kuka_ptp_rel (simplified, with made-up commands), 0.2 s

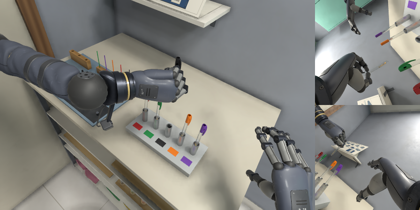R joints 11 61 -39 94 26 38 30, 542 -253 179, 68 60 -42, 31 28 91, 96, tips 15 -12 123, 21 106 124, 4 106 125, -13 107 122, -28 104 102. L joints 52 31 -80 119 -22 -55 -5, 559 -5 255, 98 14 -15, -15 99 -3, 0, tips 18 -36 107, 19 -52 108, 7 -44 65, -10 -42 58, -22 -41 52. Torso joints 815. Base. Camera 214 -182 553, 58 38 -72, 61 -79 8

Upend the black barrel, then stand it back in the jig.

R: PTP_REL {A1 0.00, A2 -0.01, A3 -0.01, A4 -0.05, A5 -0.01, A6 0.05, A7 0.02}
L: PTP_REL {A1 0.37, A2 0.32, A3 -0.78, A4 -0.27, A5 -0.79, A6 1.23, A7 0.40}
L: GRIP(0.6)
